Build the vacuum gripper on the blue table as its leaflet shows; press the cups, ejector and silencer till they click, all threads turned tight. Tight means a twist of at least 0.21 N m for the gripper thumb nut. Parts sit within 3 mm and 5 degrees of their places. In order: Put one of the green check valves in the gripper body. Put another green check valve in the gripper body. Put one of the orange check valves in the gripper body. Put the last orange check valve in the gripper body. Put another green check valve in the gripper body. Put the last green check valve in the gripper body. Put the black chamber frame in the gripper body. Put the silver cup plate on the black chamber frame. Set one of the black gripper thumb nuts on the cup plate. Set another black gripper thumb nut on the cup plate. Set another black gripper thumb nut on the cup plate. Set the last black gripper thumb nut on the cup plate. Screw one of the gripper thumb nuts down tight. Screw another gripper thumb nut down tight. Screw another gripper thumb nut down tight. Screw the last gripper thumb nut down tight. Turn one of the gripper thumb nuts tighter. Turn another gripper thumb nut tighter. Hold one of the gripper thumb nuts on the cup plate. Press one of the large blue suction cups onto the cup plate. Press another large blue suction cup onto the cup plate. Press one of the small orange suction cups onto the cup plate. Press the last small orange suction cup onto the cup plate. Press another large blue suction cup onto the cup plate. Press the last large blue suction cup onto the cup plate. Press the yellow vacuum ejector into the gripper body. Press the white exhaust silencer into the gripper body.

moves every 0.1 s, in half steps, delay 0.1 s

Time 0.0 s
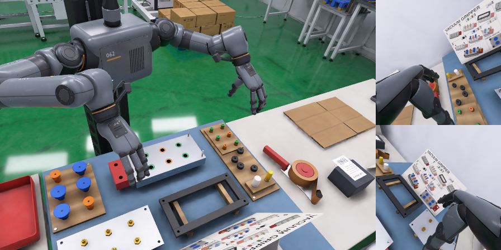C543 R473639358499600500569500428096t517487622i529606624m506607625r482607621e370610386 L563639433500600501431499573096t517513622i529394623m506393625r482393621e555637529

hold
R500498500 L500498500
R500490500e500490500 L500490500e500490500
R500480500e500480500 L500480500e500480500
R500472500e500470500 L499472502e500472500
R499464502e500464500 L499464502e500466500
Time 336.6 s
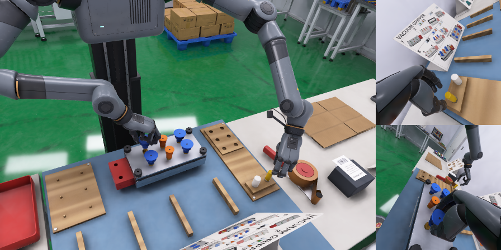C543 R476671406504600501599496513029t517524623i526569625m506570624r486543556e364603397 L597678392500600501522499597030t517476624i526430625m506430624r487460567e571579478

R500528500
R500526500
R500524502t504534487i498479493m500482493
R498528501t504539484i498477492m500481492
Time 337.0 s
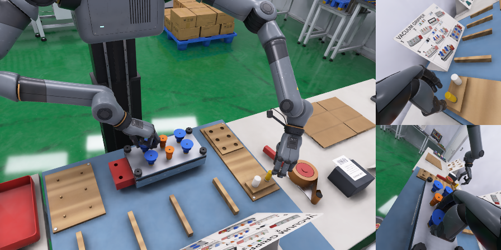C543 R476675406505600501599495513028t517524623i526569625m506569624r486543556e365604398 L597678392500600501522499597030t517476624i526430625m506430624r487460567e571579478

R498520500t506543480i498476491m500480491
R498508500t506543480
R498500500 L504502499
R500492500 L502500500
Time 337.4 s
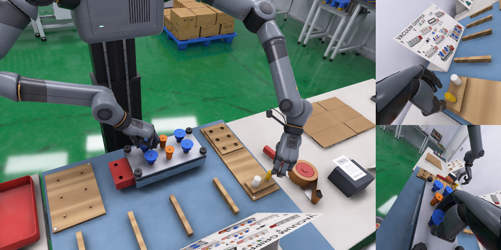C543 R476675406505600501599495513028t516524623i525568624m506569624r486543556e365604398 L597678392500600501522499597030t517476624i526430625m506430624r487460567e571579478

R498490500 L498498500
hold
hold
hold
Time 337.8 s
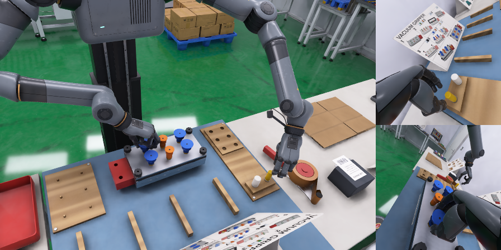C543 R476675406504600501599496513028t516524623i526569625m506570624r486543556e365604398 L597678392500600501522499598030t517476624i526430625m506430624r487460567e571579478

Rt504533488i498481494m500484494
Rt501512497i499493498m500494498
Rt500499500i500501500m500501500
Rt500499500i500501500m500501500
Rt500499500i500501500m500501500
Rt500499500i500501500m500502500
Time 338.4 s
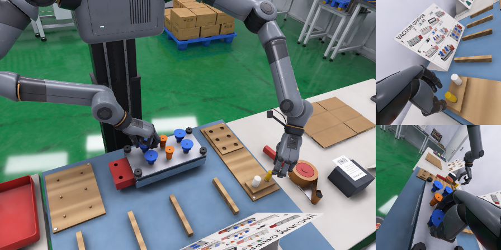C543 R476674406504600501599495513034t516521623i526572625m506572624r486543556e365604397 L597678392500600501522499598030t517476624i526430625m506430624r487460567e571578478

Rt500494500i500504500m500505500r500499502
Rt500488500i501511500m500512500r500499505
Rt501487500i501514499m500511500r500499505
Rt501493500i501508500m500506500r500499505
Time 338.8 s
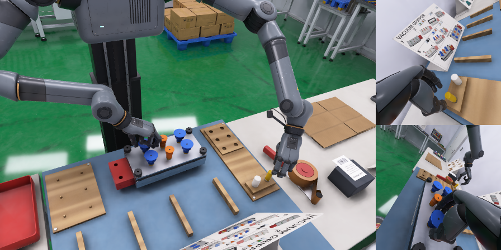C543 R476674406504600501599495513053t516512623i527582625m506582625r487542560e364604397 L597678392500600501522499597030t517476624i526430625m506430624r487460567e571579478

Ri500502500r500499505
Rt500501500i500498500r500499505
hold
hold
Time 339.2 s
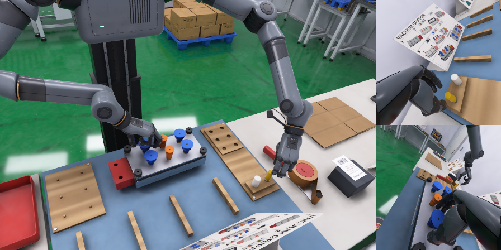C543 R476674406504600501599496513057t517510623i527583625m506583625r487541566e364604397 L597678392500600501522499597030t517476624i526430625m506430624r487460567e571579478

R500486502 L494516501498500500500
R498468500 L487532501
R492444492500502500500 L485540503498500501500
R483430484500506500500 L489538504t500496500i500504500m500502500
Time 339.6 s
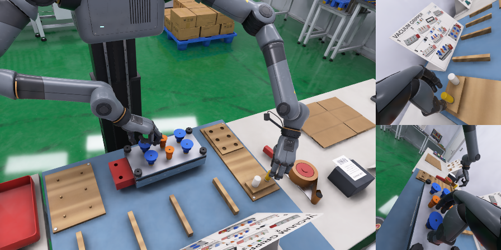C543 R475667405505600501599495512056t517510623i527583625m506583625r487541566e363601396 L595684392500600500522500597030t517476624i526430625m506430624r487460567e570582477

R460438462500512500500 L491526502t500494500i499506500m500505500
R436456440501520502500 L498510501i499506500
R421476424501524502500 Lt500495500i499507500m500505500
R414492418501526502500 Lt500496500i499507499m500505500
